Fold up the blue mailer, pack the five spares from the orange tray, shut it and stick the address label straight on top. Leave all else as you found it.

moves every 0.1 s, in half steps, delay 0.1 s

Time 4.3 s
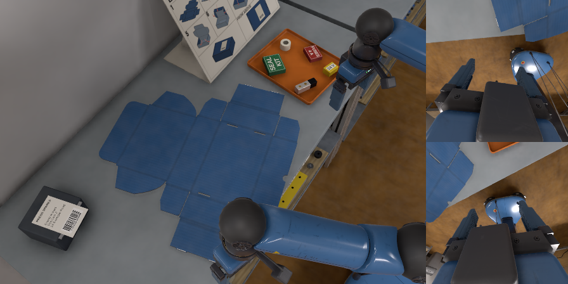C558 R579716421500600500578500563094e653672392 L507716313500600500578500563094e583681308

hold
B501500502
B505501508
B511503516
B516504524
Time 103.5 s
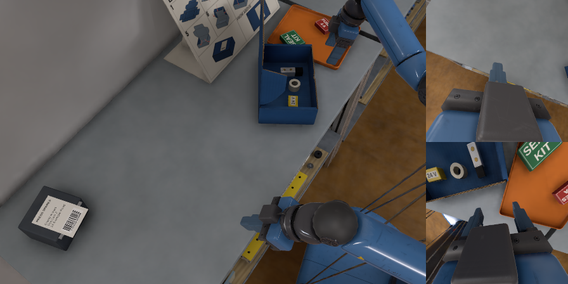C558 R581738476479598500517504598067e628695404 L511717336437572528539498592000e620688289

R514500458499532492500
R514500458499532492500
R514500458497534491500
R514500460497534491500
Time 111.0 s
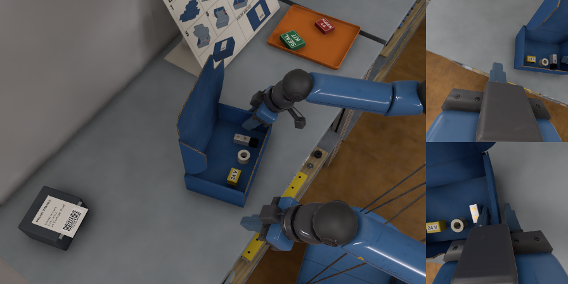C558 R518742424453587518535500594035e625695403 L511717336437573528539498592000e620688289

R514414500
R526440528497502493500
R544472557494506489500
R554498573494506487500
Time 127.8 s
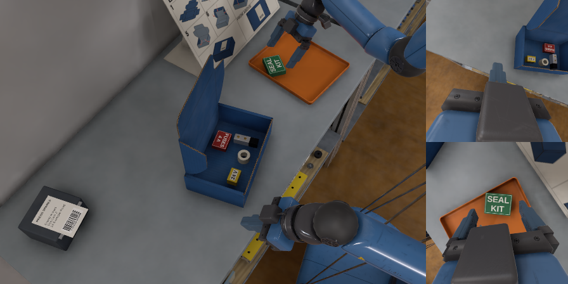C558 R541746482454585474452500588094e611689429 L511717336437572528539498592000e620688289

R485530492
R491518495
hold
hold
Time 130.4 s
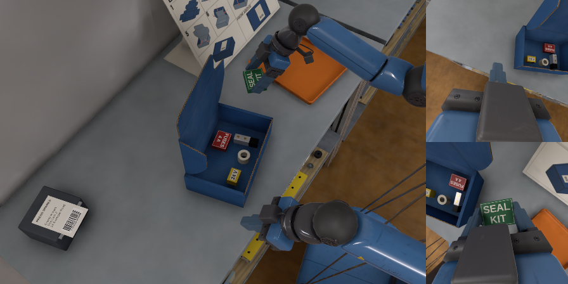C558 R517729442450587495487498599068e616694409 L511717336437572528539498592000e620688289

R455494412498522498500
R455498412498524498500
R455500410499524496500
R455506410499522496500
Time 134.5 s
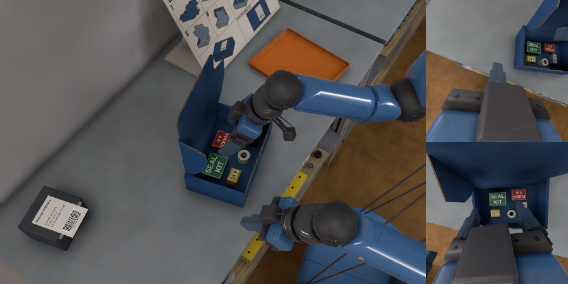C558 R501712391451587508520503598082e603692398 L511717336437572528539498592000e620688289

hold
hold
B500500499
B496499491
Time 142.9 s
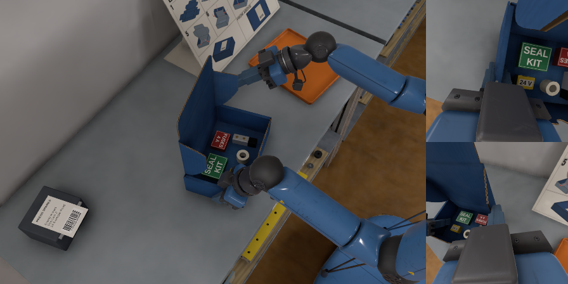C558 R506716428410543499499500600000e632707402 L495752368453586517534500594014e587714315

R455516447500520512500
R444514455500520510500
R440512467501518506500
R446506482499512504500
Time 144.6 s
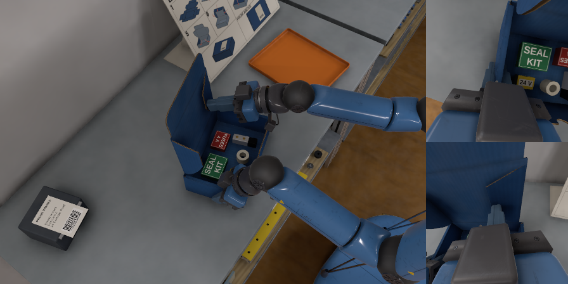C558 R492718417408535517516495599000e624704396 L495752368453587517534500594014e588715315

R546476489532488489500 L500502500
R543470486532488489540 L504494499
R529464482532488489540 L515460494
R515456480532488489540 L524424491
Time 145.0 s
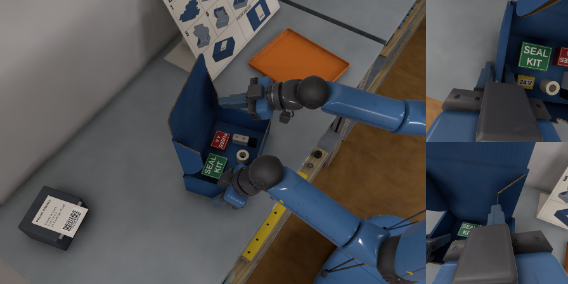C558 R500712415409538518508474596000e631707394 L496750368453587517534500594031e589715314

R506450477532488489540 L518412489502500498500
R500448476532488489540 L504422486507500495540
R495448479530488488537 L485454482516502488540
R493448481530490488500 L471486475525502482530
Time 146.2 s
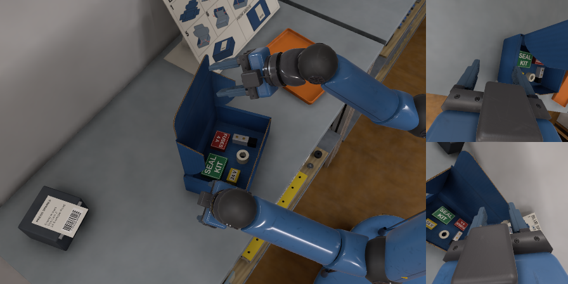C558 R494678406415546526471419551050e609694390 L489739358471585544533466588075e580714313

R457476514530488488500 L500518500
R451484519530488490500 L500522500
R444488522530488490500 L500524500
R446488520530490490500
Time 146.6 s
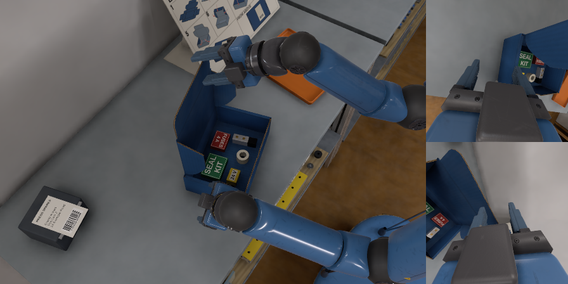C558 R484672409416547529461412528050e600685391 L489739358471584546533464587076e580714313

R466494513519494493500
hold
hold
hold
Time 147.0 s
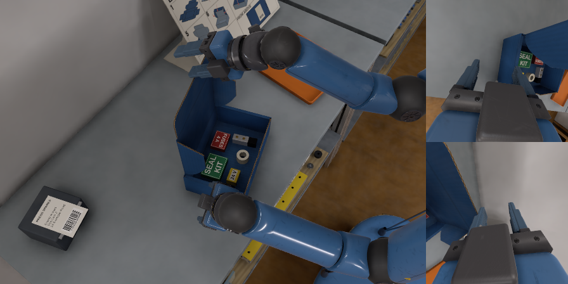C558 R479671411417547531456412516050e597682391 L489739358471584547533463587076e580714313

hold
hold
R490510502 L502530498
R483520504500498500500 L505534497
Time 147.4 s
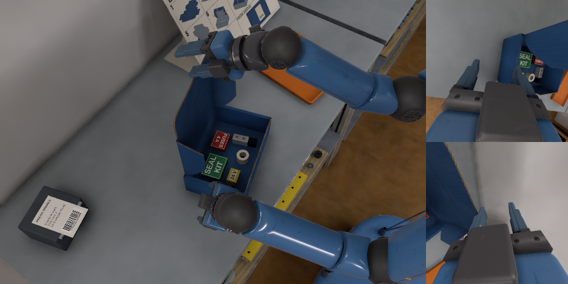C558 R478672411417547531456412516050e597682391 L489739358471583547533463587076e580714313

R481524505 L505536495
R483524506498498500500 L505536497
R487520504
R494520501
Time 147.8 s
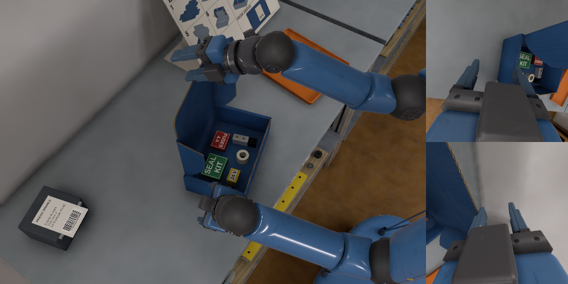C558 R476675412416546530457411516050e597681392 L489739358470582548533462586076e581714313

R505520497500500498500 L505536497488500498500
R511518494
R515520494
R513522494
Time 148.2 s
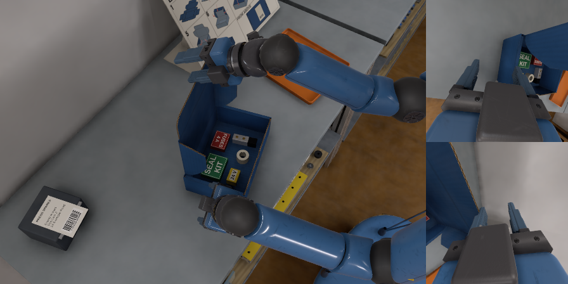C558 R479676411416546530457411515049e599684392 L489739358470582548532461586076e581714313

R505522497
R498522500
R498530500
R500540498
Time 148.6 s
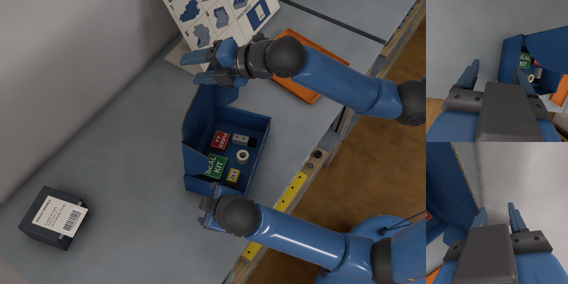C558 R481676410416545530457411515048e601686391 L489739358470582548532461586076e581714313

R502548498
R502556498
R504560499
R504566499
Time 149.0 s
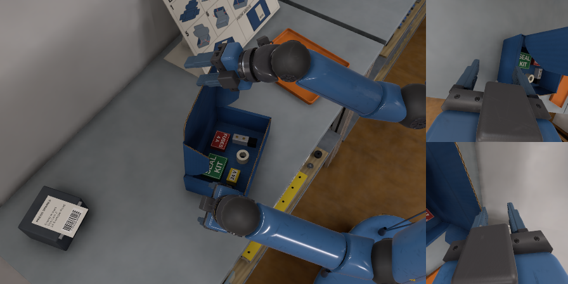C558 R484677409415544530459410515046e603688391 L489739358469582548532461587076e581714313

R498564500
hold
hold
hold
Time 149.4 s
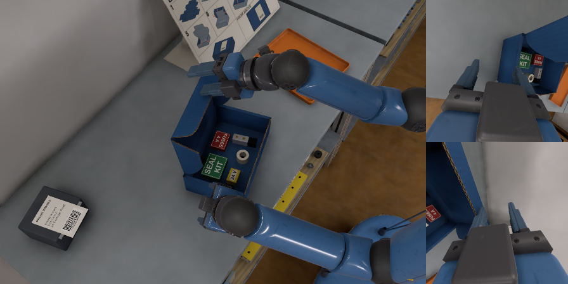C558 R484684409417547530456412516050e605691391 L489739358470582548532461586076e581714313

R515522492496500489500
R534540487491500476500
R537552485490500472500
R532568487489500468496
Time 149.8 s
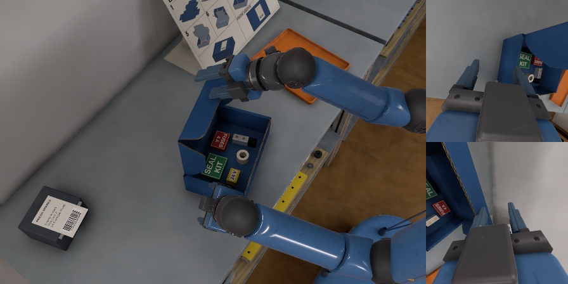C558 R491689407423558527446418520049e607692390 L489739358470582548532461586076e581714313

R526568490489500466500
R526564490489500466500
R532558487489500468500
R537552485490500474500
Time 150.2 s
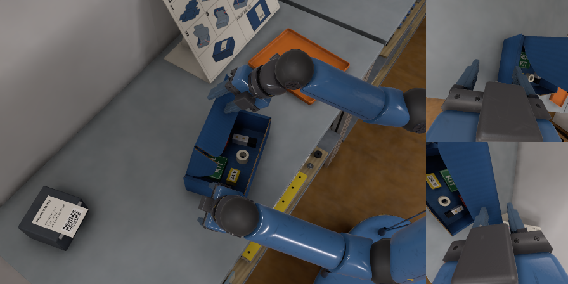C558 R499701404439576522428435526044e606691390 L489740358470582548532461586076e581714313

R539554486494500483500
R539554486
R534554487500500500500
R528554490501500504487
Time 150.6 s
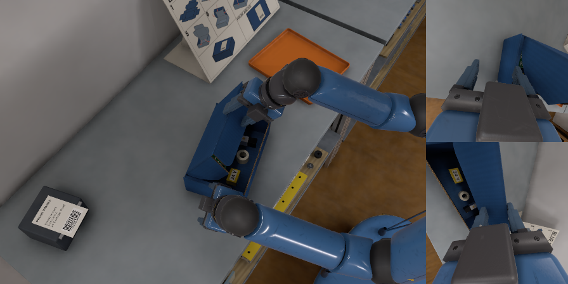C558 R508711401444580520425440527045e613697389 L489740358470582548532461586076e581714313

R522550491503500509500
R517544492506500513500
R517546494507500519500
R517548494509500524500
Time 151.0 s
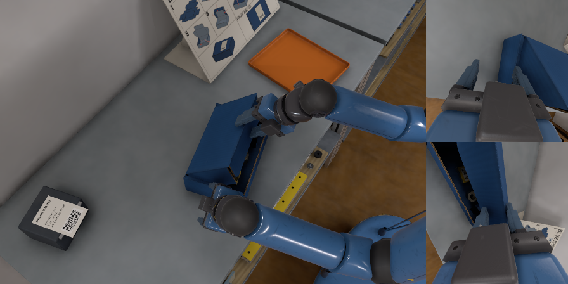C558 R514720399435573523431431525033e626705388 L489740358470582548532461586076e581714313

R515548494509500522500
R511546496504500513500
R509538497497500493500
R507530497493500479521
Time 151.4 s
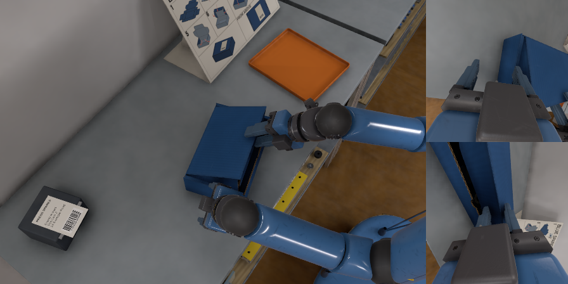C558 R518728397430567525437426523033e635709388 L489740358470582548532461586076e581714313

R507526497492500473500
R509524497490500472500
R511526496490500474500
R511530496491500476500
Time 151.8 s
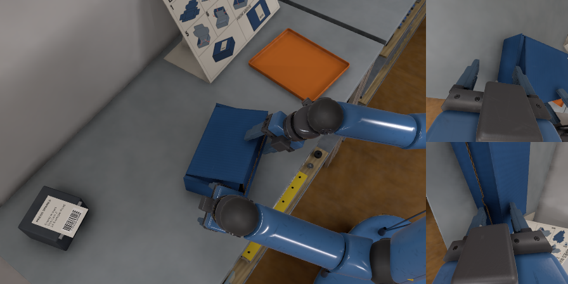C558 R521733396445581519424441527054e630707388 L489740358470582548532461586076e581714313

R509534497494500483500
R504534499496500487500
R500534500
R498530500
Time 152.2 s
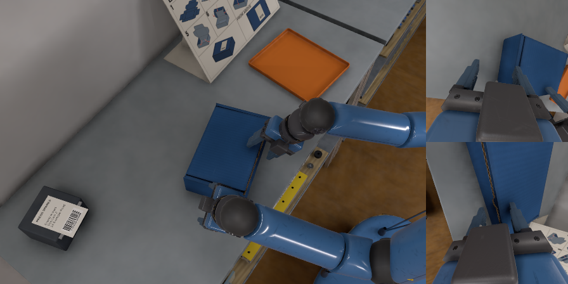C558 R522740396453586517419450529054e628706388 L489740358470582548532461586076e581714313

R498520502
hold
hold
R496510501500500498500 L502518498494502499500
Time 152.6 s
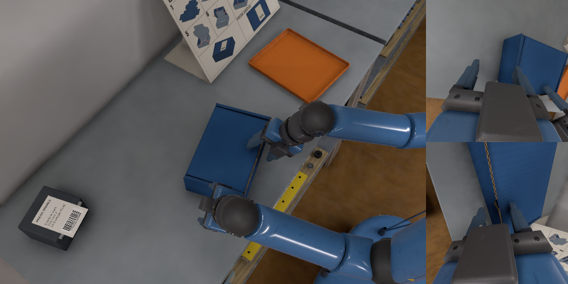C558 R522741396451585517419448529055e629706388 L489740358470582548532461586076e581714313

R498500502 L502502498498500500500
R503466505500500498500 L507480491
R507432509500496500460 L509462483493502503500
R499436520500484500460 L498462486488508512500
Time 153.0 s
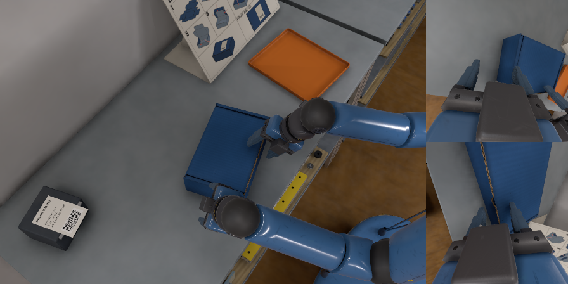C558 R523733397451585517419448527054e628706389 L490736356470582548532461586075e582714312

R489464535500474498460 L485472490483514522500
R477482547498468498500 L473482492480514525500
R470488554498466500500 L465490491478514525460
R467488556500466500500 L461492490478516525460
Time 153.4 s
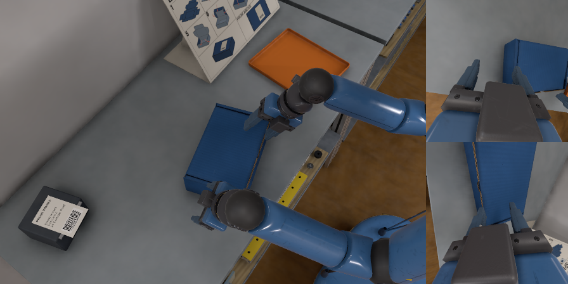C558 R518727406449586505414449508054e623703395 L485731354460582540547481586075e580714313

R470486554500466500500 L461492488480516525460
R472484552500468500460 L460494486480514525500
R472484552500468500500 L458496486480514525460
R472486552500466500500 L457496488480514525471
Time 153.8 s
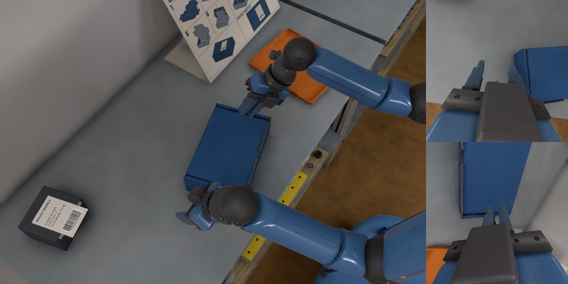C558 R511724420450586490415449483014e615697404 L474729350447579532559508580033e578713314

R472486554500466500500 L457496488480514523500
R472486554500468500500 L455496489480514525500
R472486550500470500500 L453496487480514525500
R485492530502482500500 L455498487480516525500
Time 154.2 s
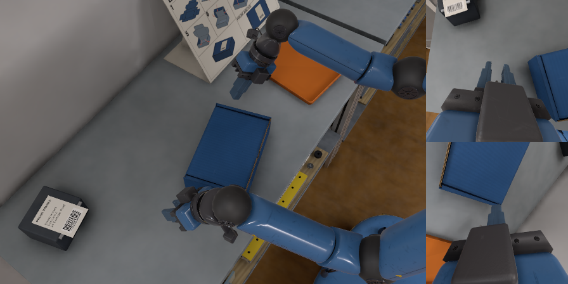C558 R505721430454586479421450465000e605685414 L465728348437573527564529571026e575713314

R497496510502494500500 L455498487480516525500
L457496488480514525500
L457496488480514525500
L455498489480514525500
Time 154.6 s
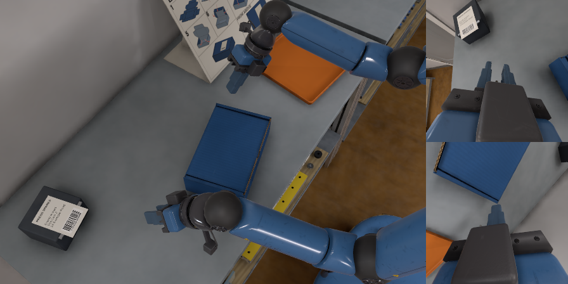C558 R504721431455586478422450462000e604684415 L454728345426563524564554555026e573712314

L453498489480514525500
L455498489480514525500
L457498490480514525500
L457498490482516526500
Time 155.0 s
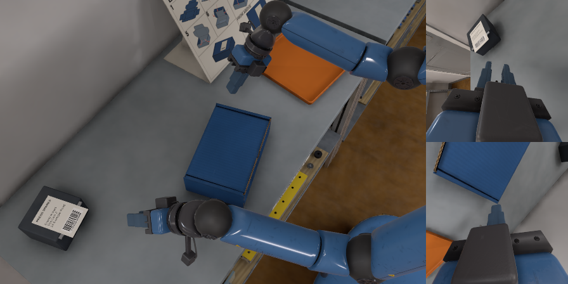C558 R504721431455586479422450462000e604684415 L445728343418553524558571540026e570711314

L457498491482516526500
L457498491480514525500
L456498493480514525500
L456502493480516523500
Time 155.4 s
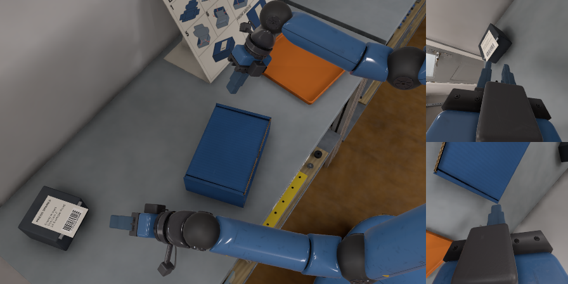C558 R504721431455586479422450462000e604684415 L435727341412540527546586522026e565710314

L458502494480516523500
L460502494480516525500
L460504496480514525500
L466508499480512523500
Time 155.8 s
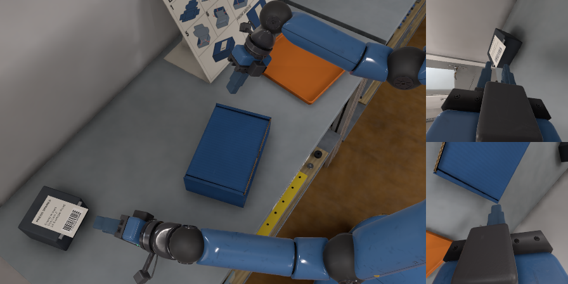C558 R504721431455586479422450462000e604684415 L425728340410528532530595503026e558707313

L471510504483514522500
L480508501487510516500
L492502499
hold
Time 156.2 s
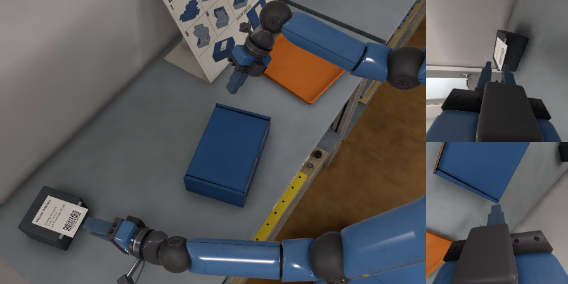C558 R504721431455587479422450462000e604684415 L421730340409521536519598493026e553704313

hold
hold
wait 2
R502498498
R505496497
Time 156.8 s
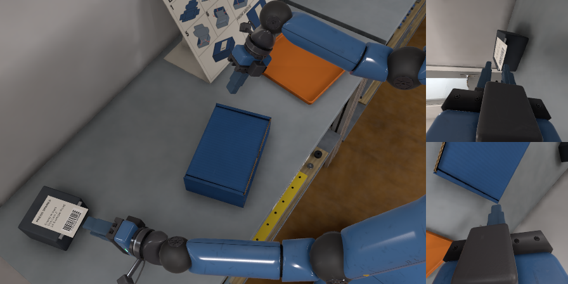C558 R504721431455586479422450462000e604684415 L421730340409521536519598493026e553704313

hold
hold
hold
L480516511495496491500
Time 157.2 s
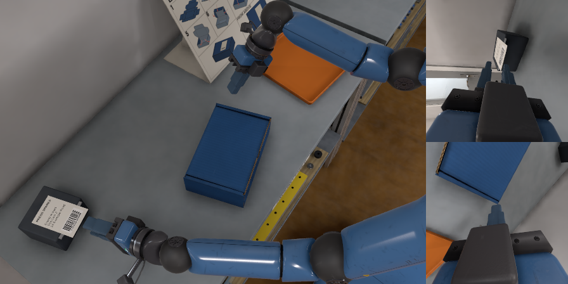C558 R505720431455587479422450462000e605685415 L421730340409521536519598493026e553704313

L463532521492494483500
L463526519494496485500
L470518512
L474510510
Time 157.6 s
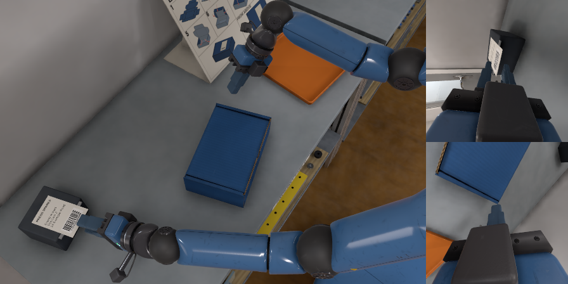C558 R505721431455587479422450462000e605685415 L414735344410530533529595490026e543698316

L478506509
L487504504
hold
hold
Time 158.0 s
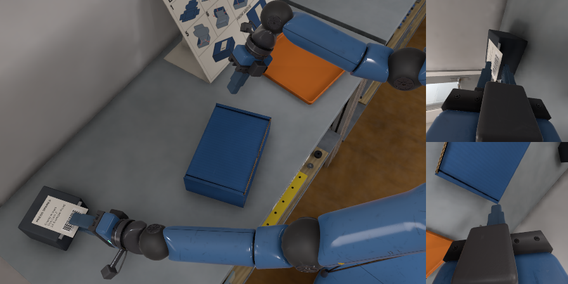C558 R505720431455586479422450462000e605685415 L410737345411531533529595490026e538694317

L500498500500500500474
hold
hold
hold
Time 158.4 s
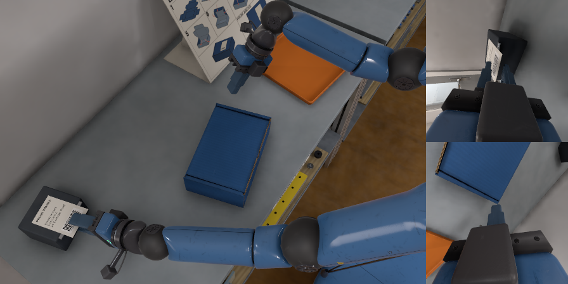C558 R505720431455586479422450462000e605685415 L410737345411531532529595490016e538694317

hold
hold
hold
hold
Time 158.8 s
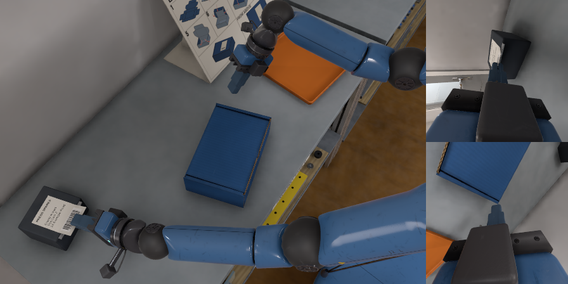C558 R505720431455586479422450462000e605685415 L410735345410529533527596490000e538694317

L507502497
L513486496
L523462493
L532440491
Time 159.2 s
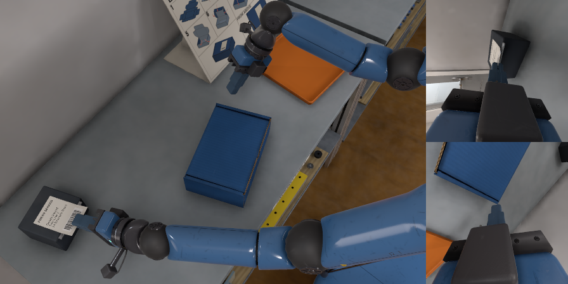C558 R504721431455587478422450462000e604685415 L412731345410531533529595490000e543698316

L550436493
L566440504
L579460526
L587480543500500500500
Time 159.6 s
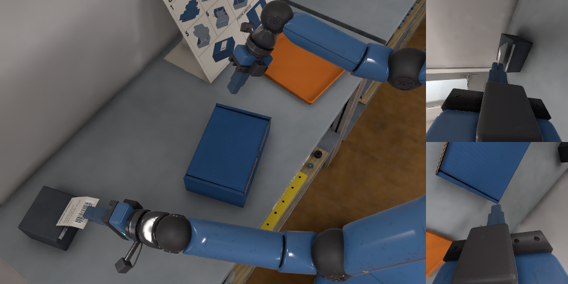C558 R505720431455587479422450462000e605685415 L427719346411531532529595489000e558707315

L591492552
L591496554
L591498556
L590500558
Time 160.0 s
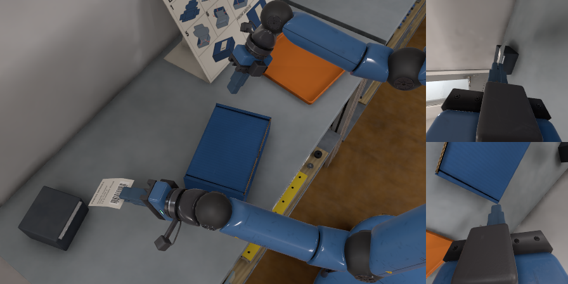C558 R505720431455586478422450462000e604685415 L447717358410531532529595489000e575712316

L588502558
L588502558
L588502558500500500500
L588502558
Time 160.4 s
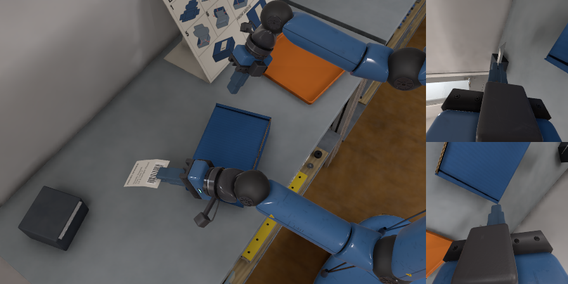C558 R505720431455587479422450462000e604685415 L467718370410531531529595489000e588715314

L589502556
L589502556
L586504557
L586504557
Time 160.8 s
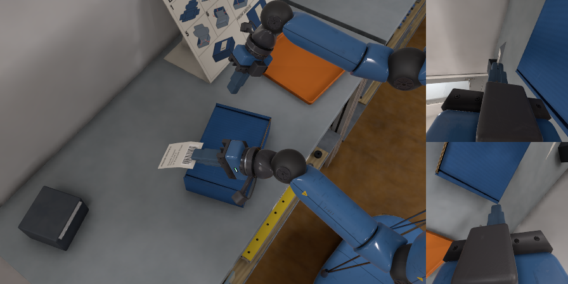C558 R505720431455587479422450462000e604685415 L486718383410531531529595490000e595715310

L588504558
L588502558
L583504555
L571504549
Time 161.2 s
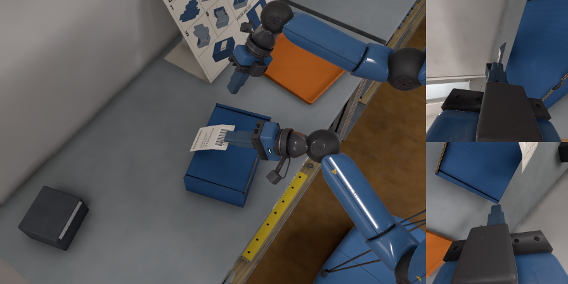C558 R505720431455587479422450462000e604685415 L508718396410531531529595490000e596715308

L542504529500500500500
L515502510
hold
hold
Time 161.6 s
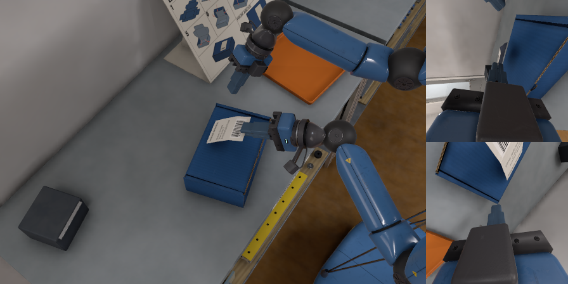C558 R505720431455586479422450462000e604685415 L511719399410530531529595490000e596715308

L500522500
R499502494 L500542500
R484510461 L504546499
R467520424 L509540497
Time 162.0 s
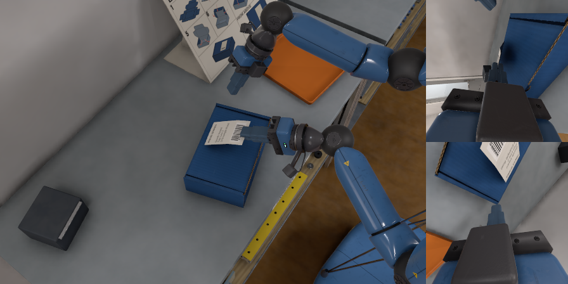C558 R503722428455586478422450462000e604685413 L512726399410530531529595490000e596715307

R459522407 L511536496
R461526409 L511532494
R469542425500500500500 L509518497
R478558442
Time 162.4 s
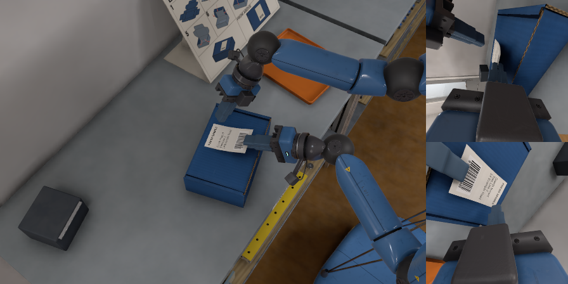C558 R495729408455587479422450462000e600683404 L514732398410530531529595490000e597715306

R488552470
R497536491
R500520500
hold
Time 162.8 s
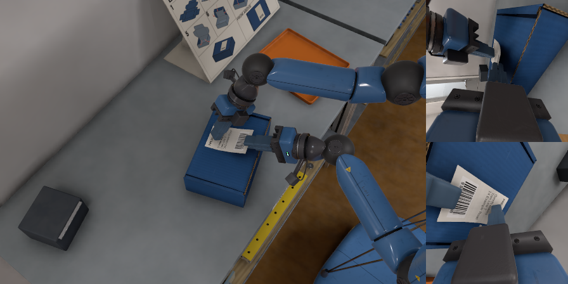C558 R493735404454586478423449462000e598682402 L514732398410530531529595490000e597715306

hold
L498502502
hold
hold
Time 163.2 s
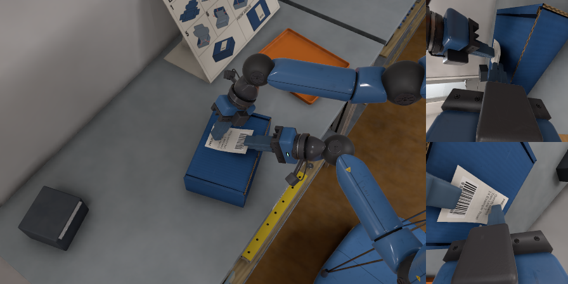C558 R493735404454586479423449462000e598682402 L514732398410530531529595490000e597715306

hold
L498502502
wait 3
L498502502500500500514
hold
hold
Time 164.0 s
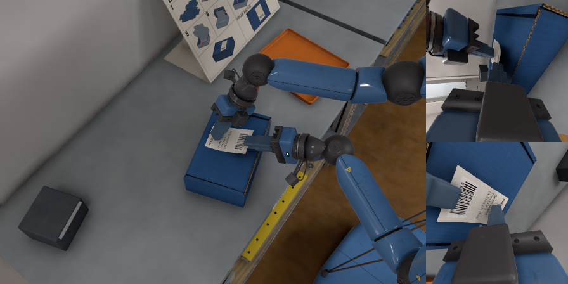C558 R493735404454586479423449462000e598682402 L514733398410530531529595490000e597715306

hold
hold
L496500499
hold
